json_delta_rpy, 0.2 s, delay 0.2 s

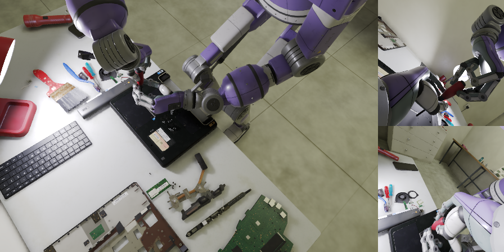R 415 -93 156, 0 7 -100, -82 -58 -3, 11, tips 12 35 123, 24 57 124, 6 64 124, -10 37 58. L 413 -87 107, 21 -98 -2, -98 -21 -5, 20, tips 15 -29 124, 24 -64 125, 6 -65 125, -10 -40 67. Base. Camera 655 340 788, -35 -30 -89, -76 65 8

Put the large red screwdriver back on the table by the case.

{"right": {"grip": 0.00}, "left": {"grip": 0.12, "thumb": {"thumb_x": 0.0, "thumb_y": -2.0, "thumb_z": 0.0}, "index": {"index_x": 0.0, "index_y": 2.0, "index_z": 0.0}, "middle": {"middle_x": 0.0, "middle_y": 3.0, "middle_z": 0.0}}}
